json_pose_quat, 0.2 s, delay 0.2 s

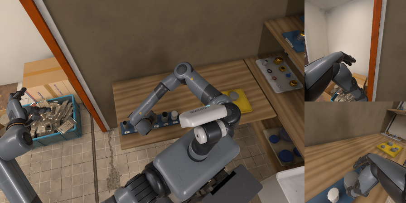R 445 -40 101, 41 11 -91, 13 -99 -6, 40, tips 16 8 124, 27 86 125, 6 44 72, -13 41 64. L 566 373 571, 51 -53 -67, -86 -37 -36, 96, tips 17 13 122, 29 -106 123, 6 -107 125, -18 -107 121. Camera -19 228 1208, 42 -29 -86, -59 -80 -2
{"right": {"position": [0.445, -0.040, 0.101], "rotation": [0.043, -0.974, -0.060, -0.213], "gripper": 0.040, "thumb": [0.016, 0.008, 0.124], "index": [0.027, 0.086, 0.125], "middle": [0.006, 0.044, 0.072], "ring": [-0.013, 0.041, 0.064]}, "left": {"position": [0.566, 0.373, 0.571], "rotation": [0.062, 0.725, -0.558, 0.399], "gripper": 0.096, "thumb": [0.017, 0.013, 0.122], "index": [0.029, -0.106, 0.123], "middle": [0.006, -0.107, 0.125], "ring": [-0.018, -0.107, 0.121]}}

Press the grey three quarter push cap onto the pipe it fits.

{"right": {"position": [0.457, -0.112, 0.127], "rotation": [0.031, -0.956, 0.030, -0.292], "gripper": 0.039, "index": [0.027, 0.084, 0.125], "middle": [0.006, 0.044, 0.074], "ring": [-0.013, 0.041, 0.067]}, "left": {"position": [0.566, 0.372, 0.571]}}
